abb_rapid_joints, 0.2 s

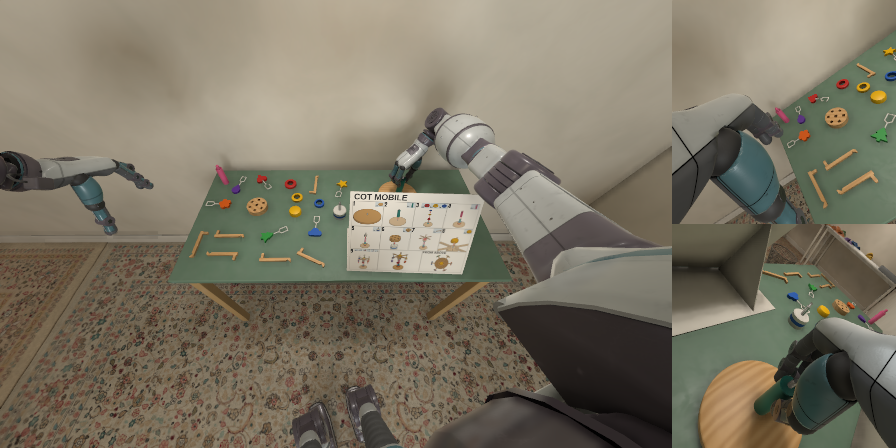R joints 70 42 -47 34 97 -92 -112, 729 -543 98, 0 0 -100, -7 100 0, 18, tips 22 41 153, 33 83 154, 9 77 154. L joints 59 66 -39 115 67 -68 17, 660 332 358, 1 0 -100, -92 39 0, 119, tips 22 14 152, 30 -130 154, 6 -130 154. Torso joints 529. Base. Head -20 54. Camera 146 -25 775, 55 -20 -81, -34 -94 0
T_ROB_R: MoveAbsJ [70.2,42.5,-47.5,34.2,96.9,-91.8,-112.4], vmax, fine, tool0;
T_ROB_R: g_MoveTo 18.1;
T_ROB_R: Set_thumb [21.8,41.5,152.6];
T_ROB_R: Set_index [33.5,83.1,154.4];
T_ROB_R: Set_middle [9.0,76.8,154.1];
T_ROB_L: MoveAbsJ [59.0,66.2,-38.8,114.7,66.5,-67.7,16.9], vmax, fine, tool0;
T_ROB_L: g_MoveTo 119.0;
T_ROB_L: Set_thumb [21.5,13.6,151.9];
T_ROB_L: Set_index [29.9,-129.6,153.6];
T_ROB_L: Set_middle [5.8,-130.2,154.5];
Set_torso [528.8];
Set_base [0.0,0.0,0.0];
Set_head [-19.9,54.1];

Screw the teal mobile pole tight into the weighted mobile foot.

T_ROB_R: MoveAbsJ [69.4,43.3,-46.9,35.8,97.4,-90.9,-110.7], vmax, fine, tool0;
T_ROB_R: g_MoveTo 2.8;
T_ROB_R: Set_thumb [22.8,57.5,147.6];
T_ROB_R: Set_index [32.5,75.1,152.4];
T_ROB_R: Set_middle [8.0,68.8,151.1];
T_ROB_L: MoveAbsJ [59.0,66.2,-38.8,114.7,66.5,-67.7,17.0], vmax, fine, tool0;
Set_base [0.2,0.1,0.0];
